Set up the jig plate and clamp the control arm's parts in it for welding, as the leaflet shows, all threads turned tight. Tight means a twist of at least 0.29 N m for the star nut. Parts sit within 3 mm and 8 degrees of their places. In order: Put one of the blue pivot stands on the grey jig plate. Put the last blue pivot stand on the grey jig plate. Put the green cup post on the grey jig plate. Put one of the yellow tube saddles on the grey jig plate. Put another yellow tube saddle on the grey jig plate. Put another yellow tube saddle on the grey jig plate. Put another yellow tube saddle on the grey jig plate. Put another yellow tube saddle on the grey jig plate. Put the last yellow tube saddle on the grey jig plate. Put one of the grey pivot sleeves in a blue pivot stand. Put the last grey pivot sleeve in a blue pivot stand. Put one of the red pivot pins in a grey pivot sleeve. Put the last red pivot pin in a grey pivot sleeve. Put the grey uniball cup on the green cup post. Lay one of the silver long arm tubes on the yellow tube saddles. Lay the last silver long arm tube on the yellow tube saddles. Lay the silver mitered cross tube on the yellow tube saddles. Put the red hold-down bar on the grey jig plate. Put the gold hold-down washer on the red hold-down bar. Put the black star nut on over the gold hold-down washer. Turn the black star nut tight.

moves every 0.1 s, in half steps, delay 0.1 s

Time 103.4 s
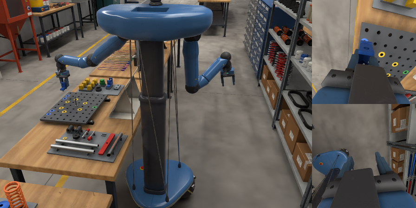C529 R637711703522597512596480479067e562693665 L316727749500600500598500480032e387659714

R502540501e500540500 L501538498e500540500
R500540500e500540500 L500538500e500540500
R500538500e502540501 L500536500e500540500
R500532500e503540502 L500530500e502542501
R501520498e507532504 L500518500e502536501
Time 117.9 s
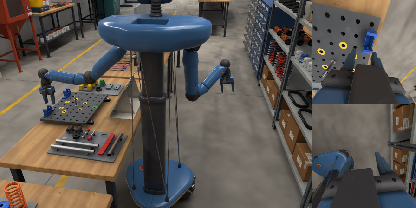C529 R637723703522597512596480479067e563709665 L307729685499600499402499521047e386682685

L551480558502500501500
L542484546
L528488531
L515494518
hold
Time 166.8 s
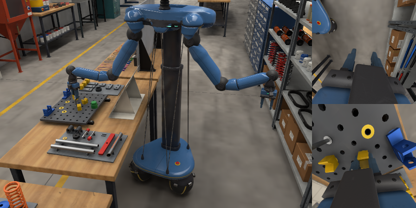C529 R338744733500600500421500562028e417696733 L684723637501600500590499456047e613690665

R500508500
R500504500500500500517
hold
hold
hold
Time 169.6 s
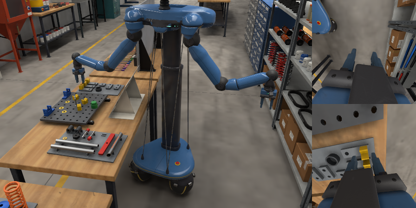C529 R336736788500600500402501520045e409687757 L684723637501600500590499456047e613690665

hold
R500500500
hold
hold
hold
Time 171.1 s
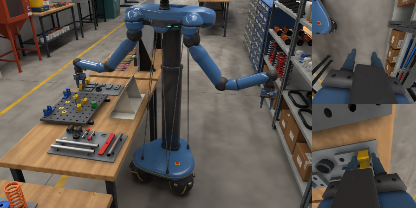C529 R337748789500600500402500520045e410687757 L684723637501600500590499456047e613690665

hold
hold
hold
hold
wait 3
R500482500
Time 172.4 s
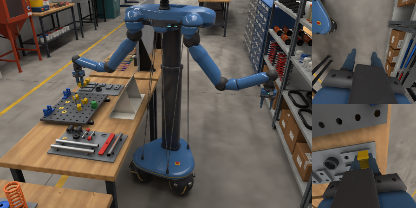C529 R336739784500600500402500518028e410689754 L684723637501600500590498456047e613690665

R492472400498488499500
R491476397498488499500
R490480399500486500500
R490484399500486500500
R491488397498488499500
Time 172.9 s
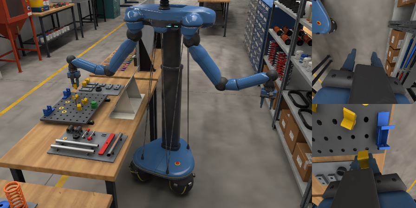C529 R334731757500600501400500506028e410691742 L684723637502600500590499456047e613690665

R492492395498488499500
R492496395500486500500
R491500397500486500500
R490504399497488501500
R490508399497488501500
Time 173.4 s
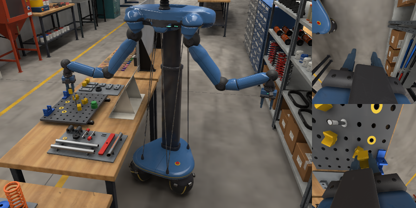C529 R331730728500600501400500493028e409691731 L684723637501600500590499456047e613690665

R491512397500486500500
R491514397500486500500
R490518399499488502500
R491522402499488502500
R493524414500490500500
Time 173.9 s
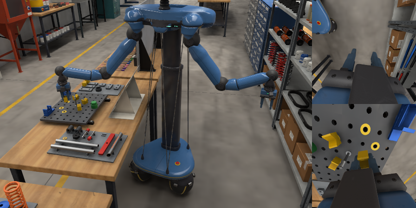C529 R329734699500600500402500481028e405687718 L684723637501600500590499456047e613690665

R494526431498492499500
R497524459497494501500
R500518484
R501510498
hold
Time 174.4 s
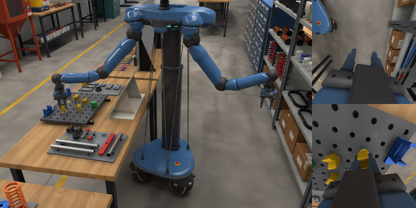C529 R328741684500600500403500475028e403682711 L684723637501600500590499456047e613690665

hold
hold
hold
hold
R500500504502500501500
R500502504
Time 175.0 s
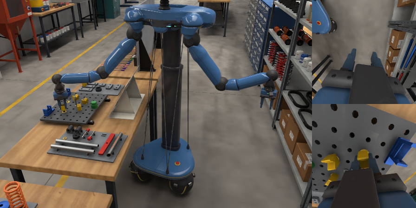C529 R328741684500600500403500475028e403682711 L684723637501600500590499456047e613690665

R501506503
R500508500
R500508500
R500506500
R500508500
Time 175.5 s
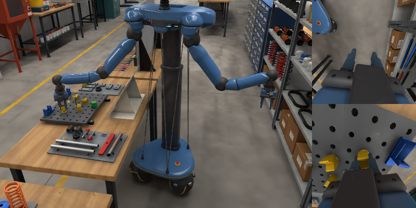C529 R328743684500600500403500475028e403683711 L684723637501600500590499456047e613690665

R500510500
R499510502
R499508502
R500508500
R500506500502500501517
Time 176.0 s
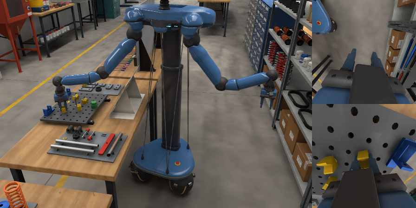C529 R328746684500600500403500475028e403683711 L684723637501600500590499456047e613690665

hold
R499500502500500500500
hold
R500500500
hold
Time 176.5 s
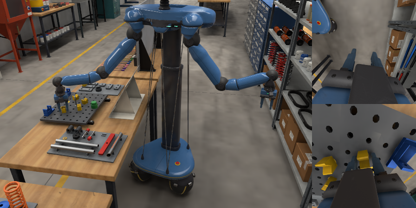C529 R328746684500600501403500475045e403682711 L684723637501600500590499456047e613690665

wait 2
R500480500
R500460504
R498452520500502500500
R497452540500504500500
R494462569500508500500
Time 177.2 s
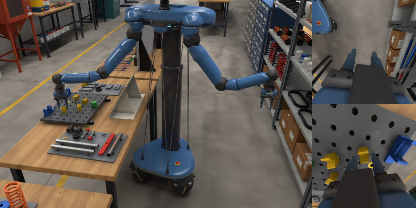C529 R327739686499600501403500475045e403683712 L684723637501600500590499456047e613690665

R491476594501510498500
R491486606501510498500
R491488609500512500500
R494490608500512500500
R497492607500512500500
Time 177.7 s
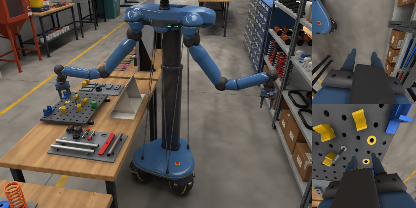C529 R325732711500600501401500484045e403686723 L684723637501600500590499456047e613690665

R501496608500512500500
R504496607500512500500
R506496608500512500500
R509496607500512500500
R513498608501512498500
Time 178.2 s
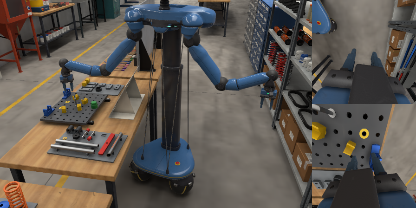C529 R326731741500600500400500496045e404687736 L684723637501600500590499456047e613690665

R516500607501512498500
R519502606502512501500
R521502606502512501500
R524504605500512500500
R526504606500512500500
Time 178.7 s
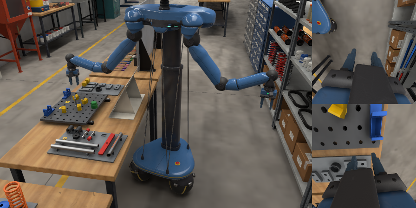C529 R330731771500600500400500507045e406687749 L684723637501600500590499456047e613690665

R528506605500510500500
R530508602500510500500
R529514592503510499500
R524518577503510499500
R515520546
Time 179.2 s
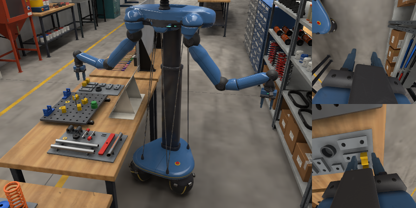C529 R338734799500600500402500518045e408684762 L684723637501600500590499456047e613690665

R506518517
R501510503
hold
R500500500
hold
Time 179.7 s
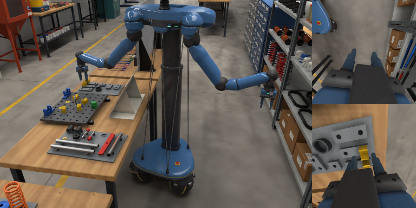C529 R340737805500600500402500520045e409683765 L684723637501600500590499456047e613690665

hold
R500514500
R500528500
R500540500
R501544498
R501534498
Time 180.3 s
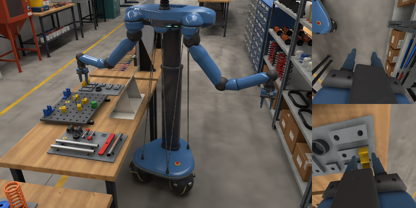C529 R340743805500600500402500520045e409683765 L684723637501600500590499456047e613690665

R498520499
R498508499499502502500
R500502500
R502500501500500500500
R500500500500500500472
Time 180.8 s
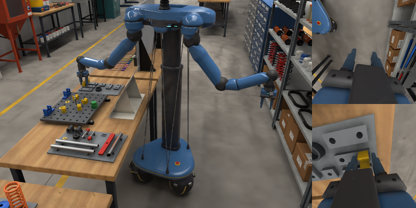C529 R340748805500600500402500521045e409683765 L684723637501600500590499456047e613690665

hold
hold
hold
hold
hold
hold
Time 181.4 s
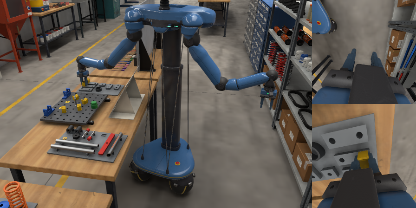C529 R340748805500600500402500521028e409683765 L684723637501600500590499456047e613690665

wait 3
R500480500
R499458497500496500500
R496444475500484500500
R491440448500472500500
R485448426501460498500
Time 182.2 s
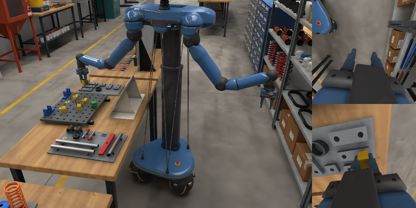C529 R339741803499600500401499516028e409685763 L684723637501600500590498456047e613690665

R482458413501452498500
R481468407498450499500
R480474409498450499500
R480480409500450500500
R480484409500448500500
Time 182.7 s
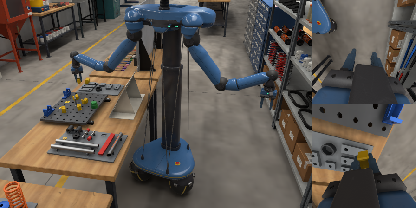C529 R335730779500600500404500472028e408688753 L684723637502600500590499456047e613690665

R482490408498448499500
R482494408500450500500
R481500410500450500500
R480506409498450499500
R480510409497450501500
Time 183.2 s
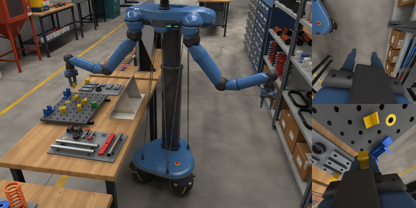C529 R329728754500600501429501430028e406688742 L684723637501600500590499456047e613690665

R481516410499450502500
R481522410500450500500
R481526414500452500500
R486534434499464502500
R492540458499478502500
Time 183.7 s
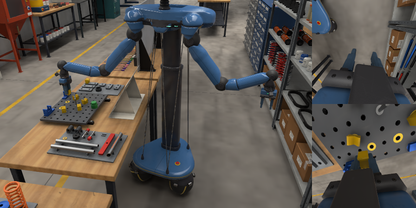C529 R324733729500600500469501405028e403686731 L684723637501600500590499456047e613690665

R497534482500490500500
R499522497
R502510501
R502502501499500502500
hold
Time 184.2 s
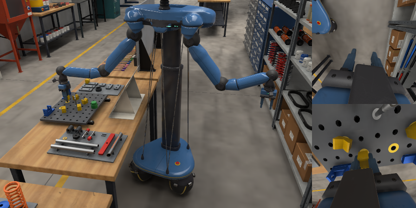C529 R323741723500600500479500402028e403686729 L684723637501600500590499456047e613690665

hold
hold
R500502500
R498506499499500497500
R498508499
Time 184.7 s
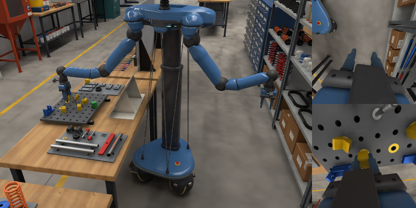C529 R323742723500600500479500402028e403686729 L684723637501600500590499456047e613690665

R500508500
R502506501
R500508500
R500510500
R500510500
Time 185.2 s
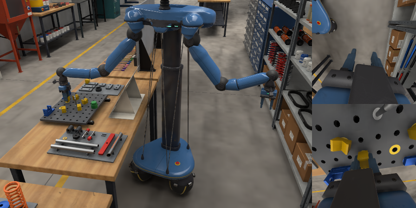C529 R323744723501600500480500402028e402685729 L684723637501600500590499456047e613690665

R499508502
R499506502
R498504499500500500517
R498504499
hold
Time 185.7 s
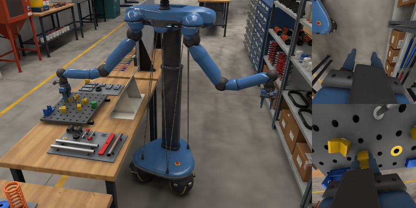C529 R323746723501600500480500402028e402685729 L684723637501600500590499456047e613690665

hold
hold
hold
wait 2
R502480501
R501458503
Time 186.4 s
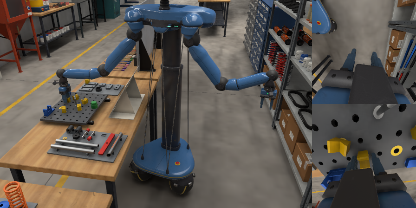C529 R323746723501600500480500402045e402685729 L684723637501600500590499456047e613690665

R507450516500506500500
R517454531500516500500
R529468557500528500500
R539482579500538500500
R541492592500544500500
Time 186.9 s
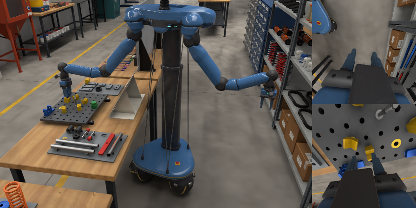C529 R326735730500600500468500405045e405688732 L684723637501600500590499456047e613690665

R538498592501544498500
R537500591501544498500
R534500592501544498500
R530500594500544500500
R526500594500544500500
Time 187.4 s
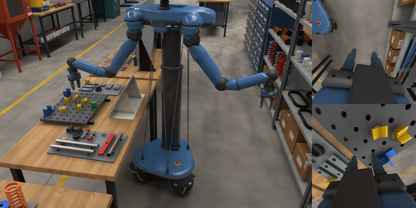C529 R337734756500600500432500427045e413693742 L684723637501600500590499456047e613690665

R523498595503544499500
R518498595503544499500
R513498596500544500500
R510498597500544500500
R507500597500544500500
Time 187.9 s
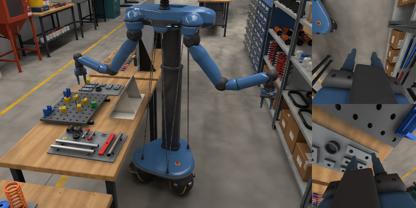C529 R343734782500600500408500462045e415692753 L684723637501600500590499456047e613690665

R505500598502544501500
R502498599502544501500
R499500597500542500500
R496506589501538498500
R496510577503534499500
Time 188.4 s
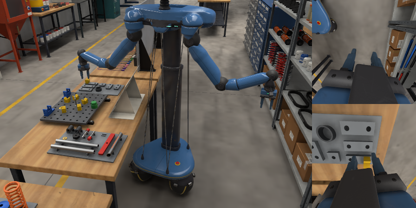C529 R344734809500600499400500503045e411684767 L684723637501600500590499456047e613690665

R498514547502522501500
R499516521
R500510504502502501500
R500502500
hold
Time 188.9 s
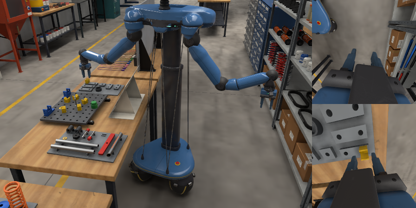C529 R343737821500600500402500520045e408677774 L684723637501600500590499456047e613690665

hold
hold
R500514500
R498530499
R498542499
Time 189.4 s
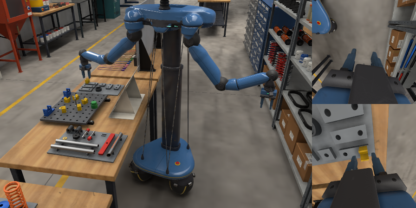C529 R343740821500600500402500520045e408677773 L684723637501600500590499456047e613690665

R500544500
R500534500
R500520500
hold
hold
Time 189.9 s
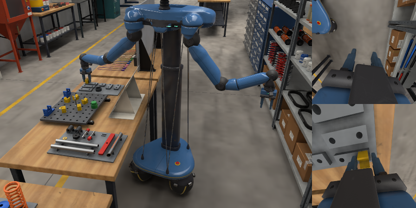C529 R343748820500600500402500520045e407676774 L684723637501600500590499456047e613690665

R500500500500500500472
hold
hold
hold
hold
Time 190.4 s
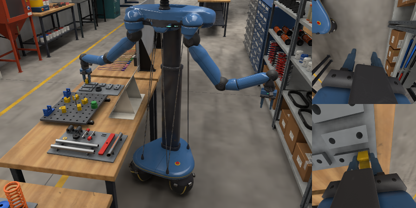C529 R343748820500600500402500520031e407676774 L684723637501600500590499456047e613690665

hold
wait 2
R500480500
R499460495500498500500
R489446475500490500500
R478442450500480500500
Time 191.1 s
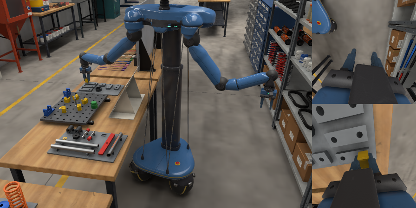C529 R343744820500600500402500520028e408677773 L684723637501600500590498456047e613690665

R469448426498472499500
R463456413498468499500
R462464408500464500500
R463468406500462500500
R465472402498464499500
